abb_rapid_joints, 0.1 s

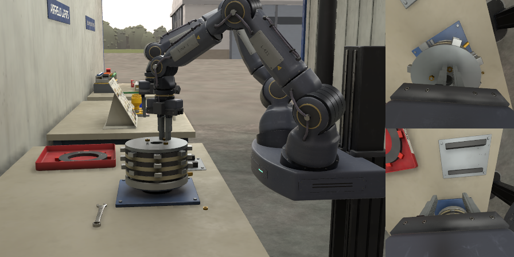R joints 9 26 4 90 -24 64 -85, 490 -298 1041, 0 0 -100, -100 0 0, 62. L joints -45 53 -13 80 -7 60 96, 461 -78 1000, 0 1 -100, -83 56 0, 12. Torso joints 572. Base. Camera 516 1373 1289, -10 -98 -18, -100 10 0
T_ROB_R: MoveAbsJ [8.5,26.2,4.1,89.7,-24.1,64.2,-84.6], vmax, fine, tool0;
T_ROB_R: g_MoveTo 62.2;
T_ROB_L: MoveAbsJ [-44.6,52.6,-12.9,80.2,-7.2,60.1,95.9], vmax, fine, tool0;
T_ROB_L: g_MoveTo 12.4;
Set_torso [571.6];
Set_base [0.0,0.0,0.0];

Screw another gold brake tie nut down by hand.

T_ROB_R: MoveAbsJ [8.5,26.2,4.1,89.7,-24.1,64.3,-84.6], vmax, fine, tool0;
T_ROB_L: MoveAbsJ [-40.1,51.9,-5.9,80.2,-13.0,60.6,71.1], vmax, fine, tool0;
T_ROB_L: g_MoveTo 7.6;
Set_base [0.1,0.0,0.0];
